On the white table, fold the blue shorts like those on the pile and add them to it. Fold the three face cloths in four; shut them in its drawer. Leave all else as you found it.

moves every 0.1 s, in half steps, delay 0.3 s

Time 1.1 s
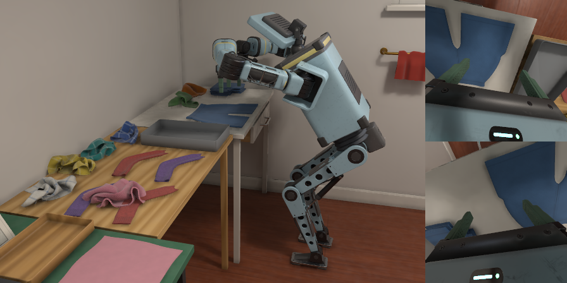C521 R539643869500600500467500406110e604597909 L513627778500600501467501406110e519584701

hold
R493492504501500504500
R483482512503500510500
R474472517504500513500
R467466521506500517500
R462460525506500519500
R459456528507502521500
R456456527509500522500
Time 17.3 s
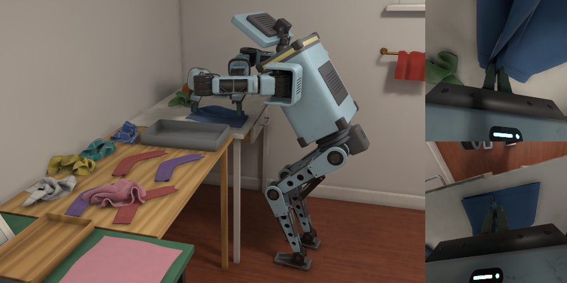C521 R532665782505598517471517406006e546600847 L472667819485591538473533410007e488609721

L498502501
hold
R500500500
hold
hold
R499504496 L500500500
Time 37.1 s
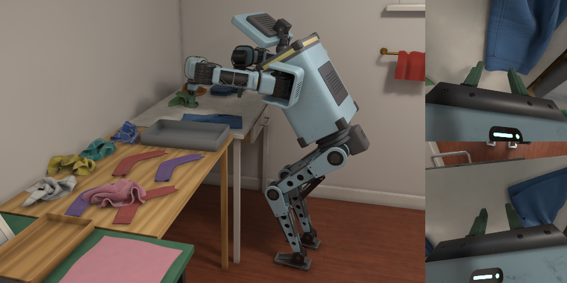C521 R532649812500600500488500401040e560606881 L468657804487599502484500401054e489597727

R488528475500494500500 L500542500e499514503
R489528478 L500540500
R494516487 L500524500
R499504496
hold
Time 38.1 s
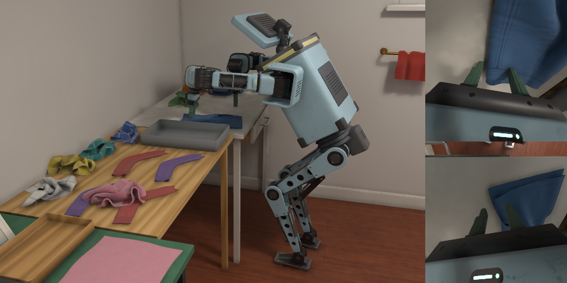C521 R527657801500600500494500400040e555610873 L467670806487599502484500401053e488603729

L500500500500500500493
hold
L500500500500500500493
hold
hold
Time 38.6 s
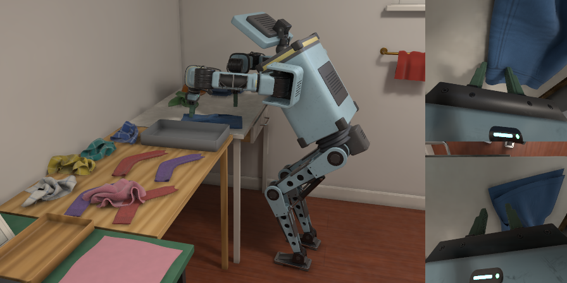C521 R527657801500600500494500400040e555610873 L467670806487599502484500401040e488603729

hold
L500500500500500500493
hold
hold
hold
L500500500500500500493
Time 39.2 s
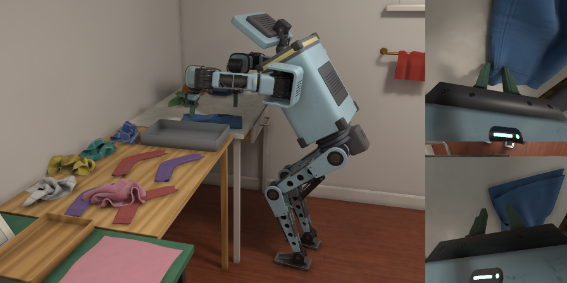C521 R527657801500600500494500400040e555610873 L468670806487599502484500401027e488603729

hold
hold
hold
L500500500500500500494
hold
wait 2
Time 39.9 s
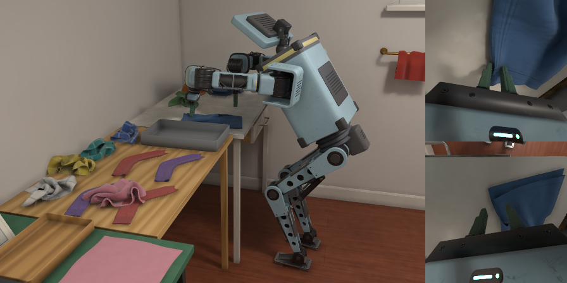C521 R527657801500600500494500400040e555610873 L468670806487599502484500401014e488603729

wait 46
L500500500500500500495
hold
L500500500500500500497
hold
hold
hold
hold
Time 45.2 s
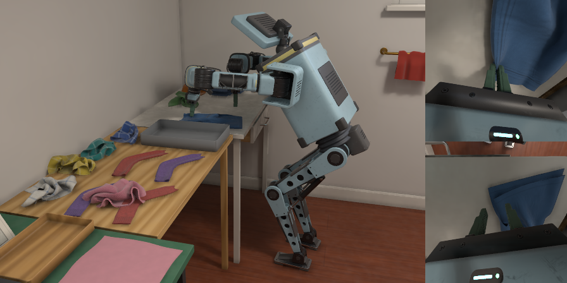C521 R527657801500600500494500400040e555610873 L468670806487599502484500401005e488603729

L500500500500500500490
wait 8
L499490504
L501480510
L501474515500498500500
L502472518
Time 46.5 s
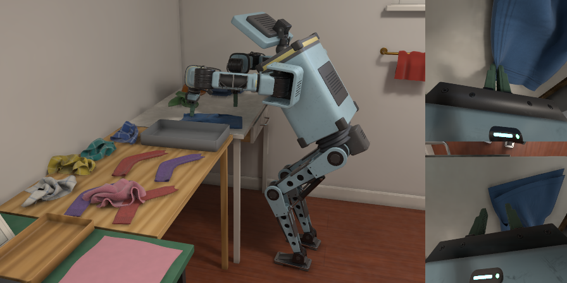C521 R527657801500600500494500400040e555610873 L468670806487599502484500401005e488602729

L500470521500502500500
L501468523500504500500
L502470525500504500500
L499472523498506501500
L500476521
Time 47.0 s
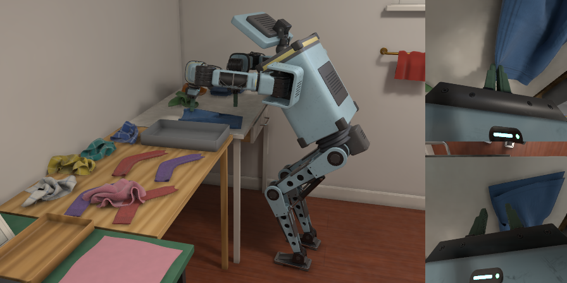C521 R527657801500600500494500400040e555610873 L468662810487599502484500401005e489599734

L502482518500504500500
L499490511
hold
hold
hold
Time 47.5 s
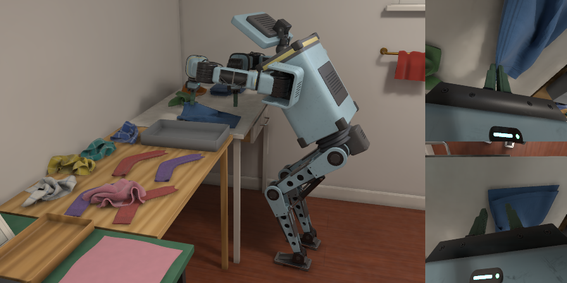C521 R527657801500600500494500400040e555610873 L468656816487599502480500402005e491597739

R502492506501502504505 L499484503502502506500
R505484509501504508512 L496468506504502511500e503474497
R506480513501504510500 L494458508503504516500
R504478513502506512507 L494456508503504516500
R502478514502508512500 L492452509506504517500
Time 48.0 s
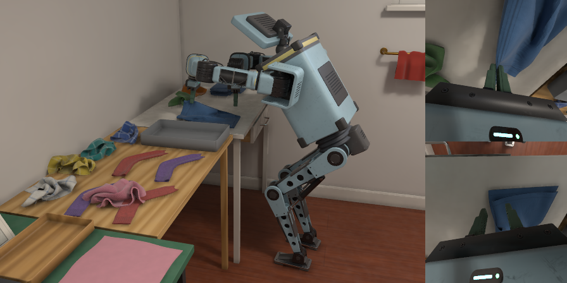C521 R528655802497600500493500400052e555609874 L467652817483598504479500402005e491595738

R504478513502508512508 L490448509506504517500
R502478514502508514500 L490444509504506520500
R502480512501506515506 L490444509504506520500e510464497
R499484511501506516500 L490440509504504520500
R497486511504506518505 L489438510505502522500
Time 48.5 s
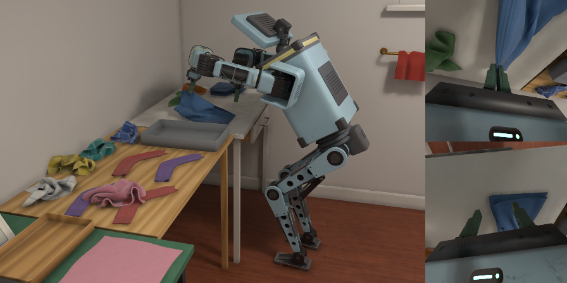C521 R529649806485599503486500401067e558605878 L465639819467594509475501403005e492587737

R493486511504506518500 L486436509505502522500
R491488511504504518505e508478506 L484436507507502521500
R489488512504504520500e508478506 L484436509507502521500
R487490511504504520504e506488504 L484434509507502521500
R485492511504504518500 L484436507505500522500
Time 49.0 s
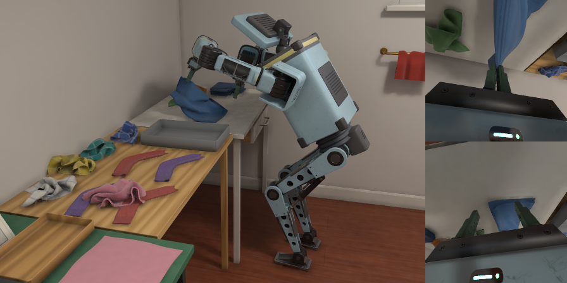C521 R527645809469595506481500402083e560601881 L462622821449585515472500404005e495578736

R482490510504504518504 L485434507505500522500
R482492510504504520500 L489436506507500521500
R482492508504504520503 L491436505507500521500
R481492506506504517500 L491438505506500519500
R479492507506504517500 L494440506504502518500
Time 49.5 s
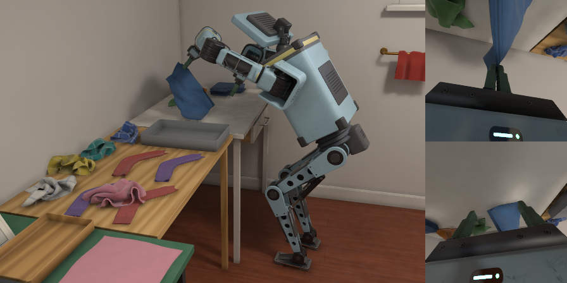C521 R523642812453587511477500403091e562598882 L458604824434572520471500404005e498571735

R479494507506504517500 L496442506504500518500e507496502
R481494506503502516505 L496444506505500515500e503504503
R482494508503502516500 L495450504505500515500
R480494509505504515500e499492498 L497448503505500515500
R481496506504504513500e499490496 L499456504504500513500e503496503
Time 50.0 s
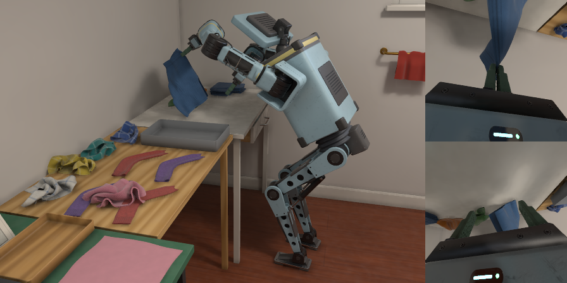C521 R518641814440578516474500403099e561598881 L456588825423559523471500404005e500568736

R485496505503502510500 L499462503504500511500e497506505
R490500503502500506500 L498480501e497506503
Le499502503
L500500500
hold
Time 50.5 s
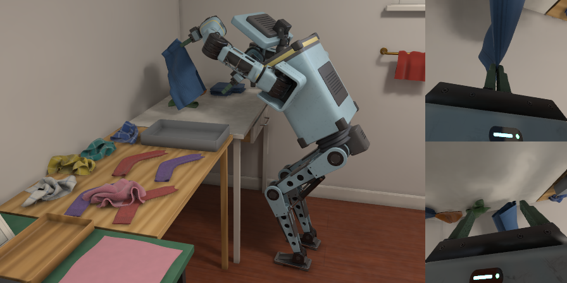C521 R513639816432571520472500404099e561596881 L456577826417550525471501404005e501567736

hold
hold
hold
hold
hold
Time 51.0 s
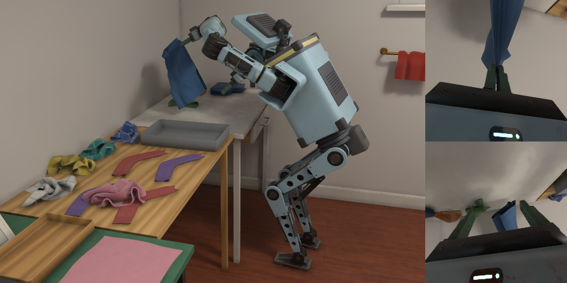C521 R513640816432570520472500404099e561597881 L456577826417550525471501404005e501568736

hold
hold
hold
hold
hold
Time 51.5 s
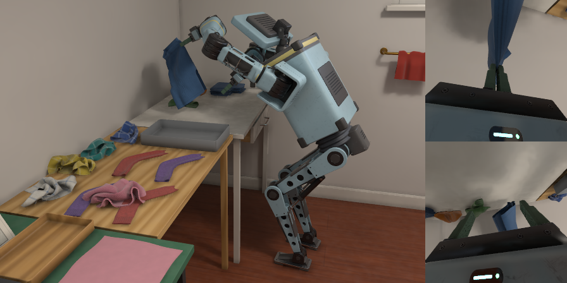C521 R513640816432570520472500404099e561597881 L456577826417550525471501404005e501568736

hold
hold
hold
hold
hold
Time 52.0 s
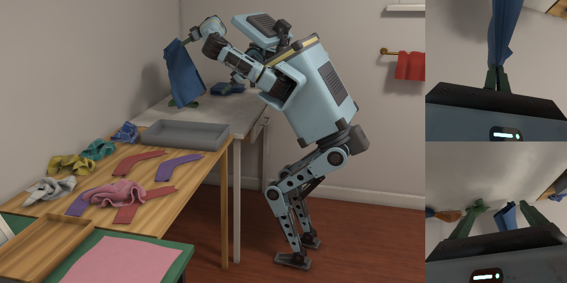C521 R513640816432570520472500404099e561597881 L456577826417550525471501404005e501568736

hold
hold
hold
hold
hold
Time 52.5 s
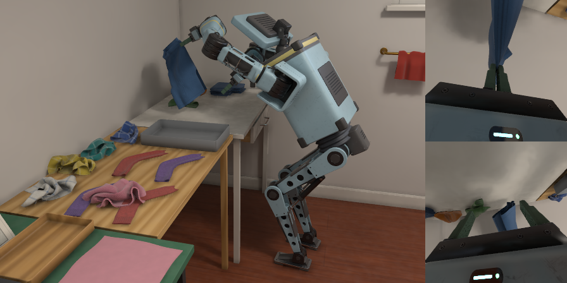C521 R513640816432570520472500404099e561597881 L456577826417550525471501404005e501568736

hold
hold
hold
hold
hold
hold
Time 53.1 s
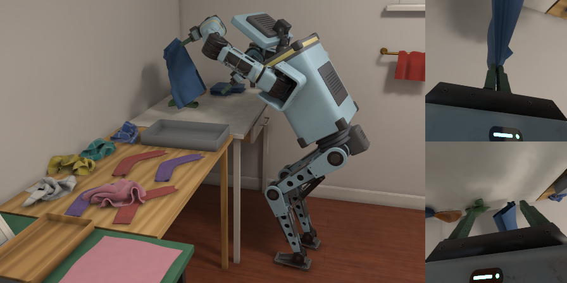C521 R513640816432570520472500404099e561597881 L456577826417550525471501404005e501568736

hold
R484488509501500504500
R468478519503498510497
R459474522502496512500
R453476524502496514495
R449478523503496516500
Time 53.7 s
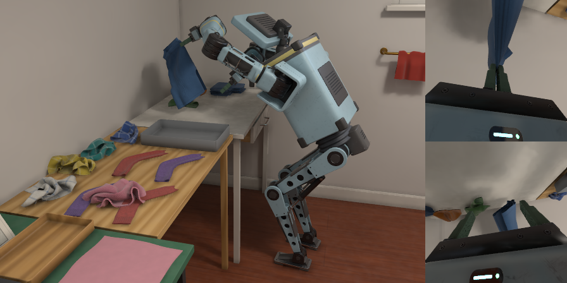C521 R510637818430568520472500404098e562596882 L456577826417550525471501404005e501568736

R446484522506494517500e508498512
R446490522506494517500e508498510
R445492520504494518495e507506508 Le500500500
R447498519502496514500e504512507
R449504517502498508500e498510501
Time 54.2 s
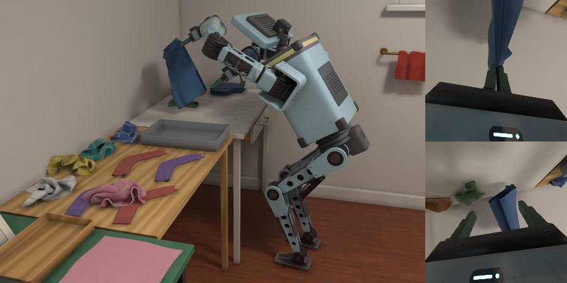C521 R495632824420556519477500403093e565596886 L456577826417550525471501404005e500568736

R452514514501498504500
R457524510501500502497
R462524506
R470526504
R482516504
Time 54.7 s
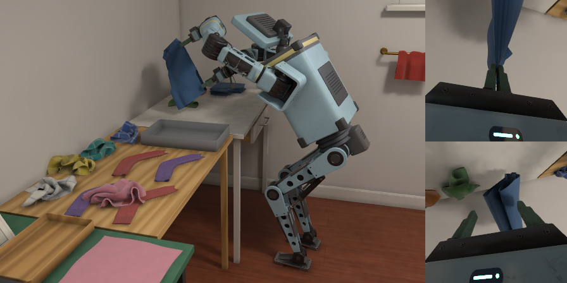C521 R482635828415550518479500402085e564600886 L456577826417550525471501404005e501568736

hold
hold
hold
hold
hold
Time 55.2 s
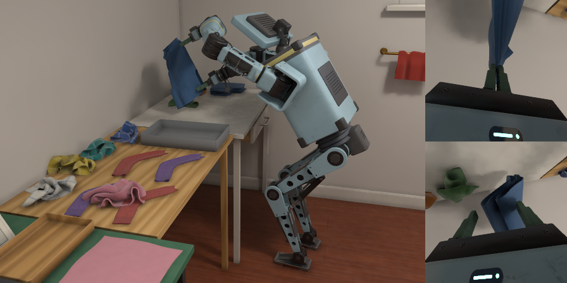C521 R477638829415550519479500402085e563602884 L456577826417550525471501404005e501568736

hold
hold
hold
hold
hold
hold
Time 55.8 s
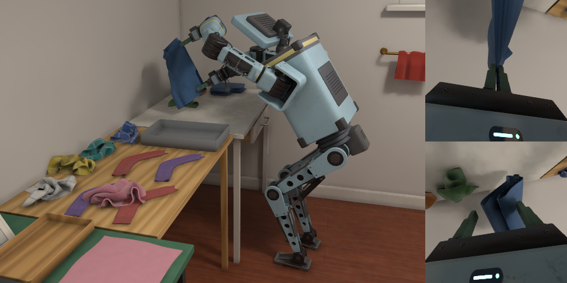C521 R477638829415550519479500402085e563602884 L456577826417550525471501404005e500568736

hold
R497500499500500500465
R497502499500500500460
R498502501500500500460
R498502501500500500460
R498500501500500500466
R500500500
R500500500500500500490
R500500500500500500490
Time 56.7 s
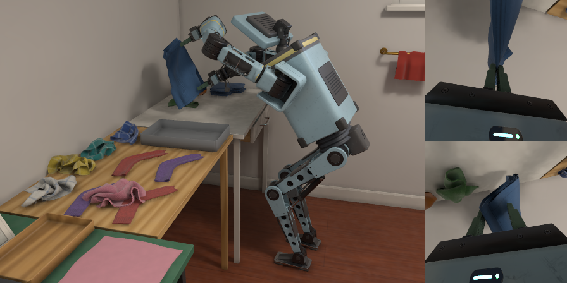C521 R477639829415550519479500402033e563603884 L456577826417550525471501404005e501568736

R500500500500500500492
R500500500500500500495
hold
hold
hold
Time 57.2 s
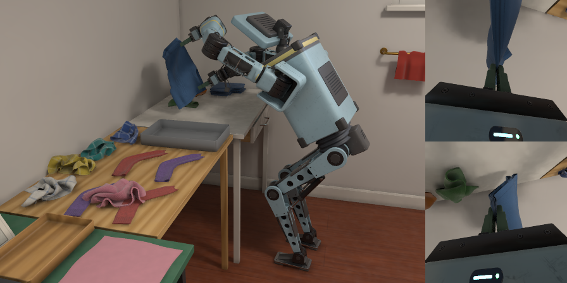C521 R477639829415550519479500402004e563603884 L456577826417550525471501404005e500568736

hold
R500500500500500500490
hold
hold
hold
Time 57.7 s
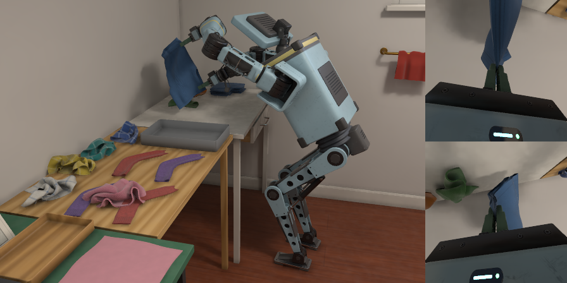C521 R477639829415550519479500402004e563603884 L456577826417550525471501404005e500568736

hold
hold
hold
hold
hold
hold
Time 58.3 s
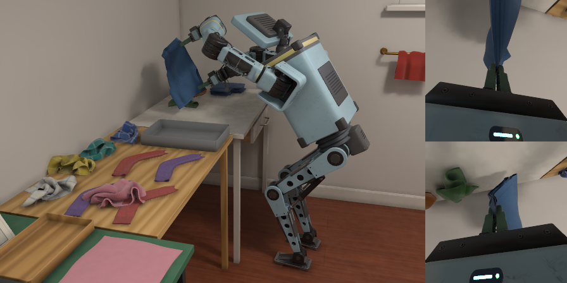C521 R477639829415550519479500402004e563603884 L456577826417550525471501404005e500568736

hold
hold
hold
hold
hold
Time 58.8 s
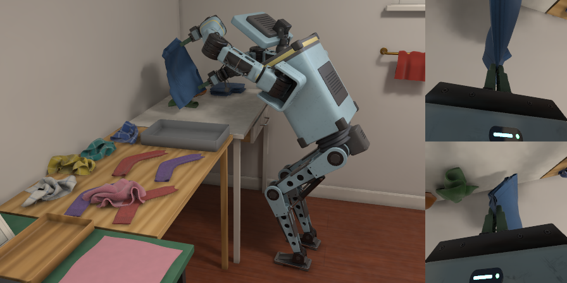C521 R477639829415550519479500402004e563603884 L456577826417550525471501404005e500568736

R516498499498498494500e509484510 L500502506499498496500
R534494500496496487500e516480516 L502504512497494490500
R544492500497494484500e519482519 L503506516496492489500
R547492502498494482500e518482517 L504510518498490486500
R549490503498494480500e521478518 L505512515497490484500
R553488502495494478500e524478522 L507516515497490484500
R558488502495494478500 L507520516497490484500
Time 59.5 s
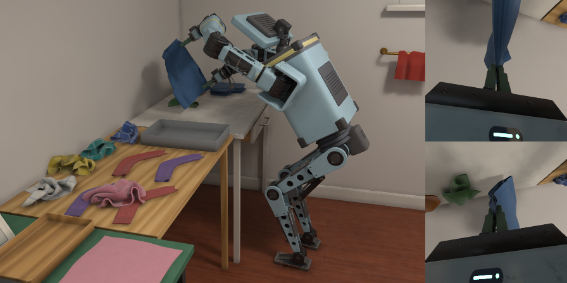C521 R485637829421559514483501402004e566599888 L456579829421558519477501403005e503568743

R558486504497494478500 L508520518496488482500
R561488506496492476500 L511526520496488480500
R563484505496494474500e529472518 L513526519496490482500
R565482506495496472500 L513530521496494482500
R566482510496500470500 L515534520498498480500
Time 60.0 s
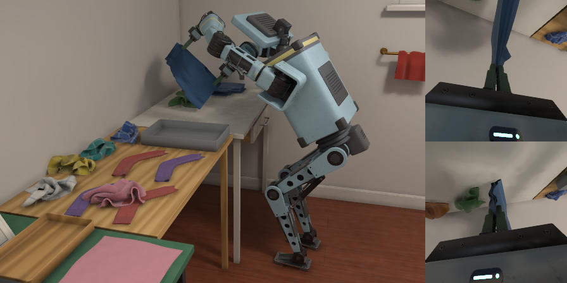C521 R501634830434575507489500401004e574593894 L458585834431572509487500401005e507569755

R567480512496502470500 L519540519497500478500
R567478512496500470500 L521546518497502478500
R565480512496500470500 L523548518498502480500
R563480511496502470500 L525550517498500482500
R558482511498502473500 L524550515499500484500
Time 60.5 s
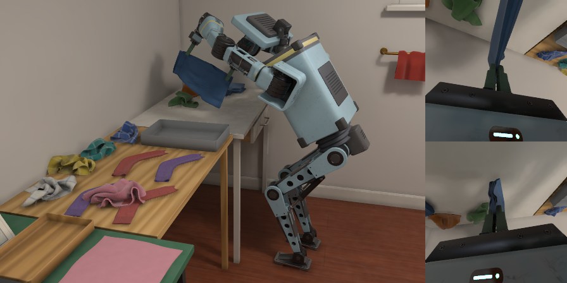C521 R519628833457590504489499401004e581587897 L463595839447584506489500401005e511574765

R552484510499500477500e516484503 L523548512498500486500
R547486508498500480500e516486505 L522546510498500488500
R542488507499500484500 L522546510499500490500
R537490505498500486500 L521544506499500492500
R533492504498500486500 L520542504500500494500e488514495
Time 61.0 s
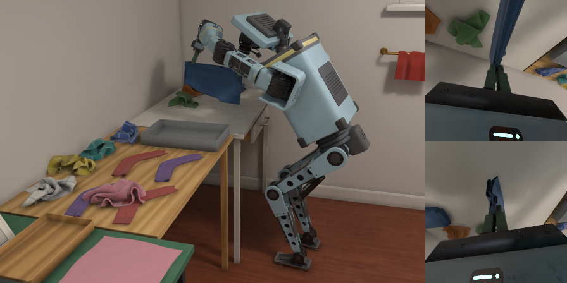C521 R534623836479598502488499401004e585583899 L471609843461592504488499401005e511581769

R528492503498500488500 L520540502500498494500
R525492505499500490500 L515534501499498496500
R515496501 L506520500
R506498500
hold
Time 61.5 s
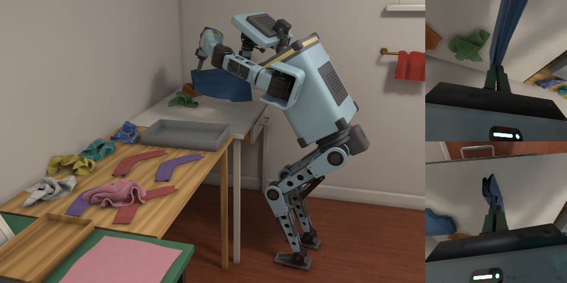C521 R542621837490600500488499401004e588582900 L478620845469595503488500401005e508586769

R502500499
hold
hold
hold
hold
hold
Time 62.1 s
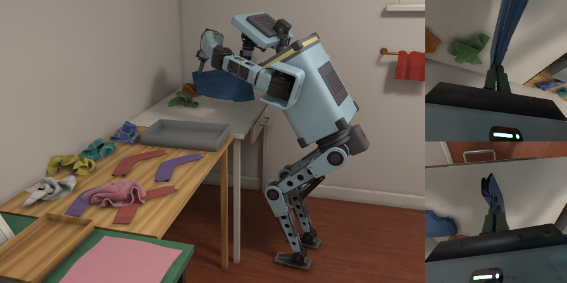C521 R543621837491600500488499401004e588582901 L478621845470595503488499401005e508586769

Re491514499
Re485524499
Re483528499 L493502498
R499508496501500497500 L492508496500500500500
R496518493503500497500e487504494 L494520494501500497500
R494522489505500496500e486496490 L493524492505500496500
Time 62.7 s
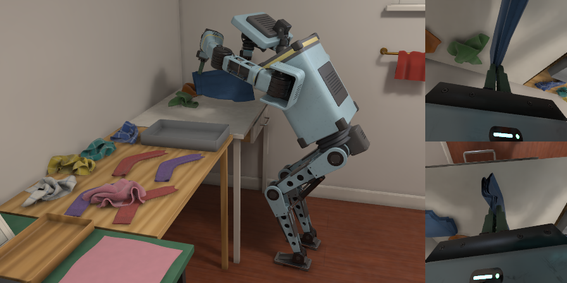C521 R543621837491600500488499401004e586587901 L478621845470595503488499401005e508586769

R496524487508502498500 L492524490508502498500
R494526483510504499500 L492526488510502497500
R494526481512502498500e465504476 L491528486511502496500
R494528477513502496500e459506471 L492528482511502496500
R494528475513504496500e458506469 L492528482514504498500
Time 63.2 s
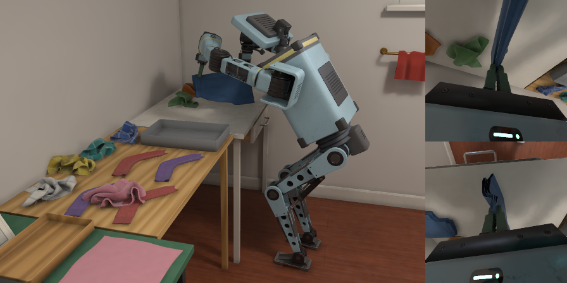C521 R542626835494600505487504401004e581587897 L478626843474596507487504401005e503591764

R491528473512504498500e462500468 L491528480514504498500
R491528471510504499500e464500467 L491528478511502496500
R492528469510504499500 L490528476511502496500
R492528469510504499500 L490528476512504498500
R489528468510504499500 L489528474512504498500
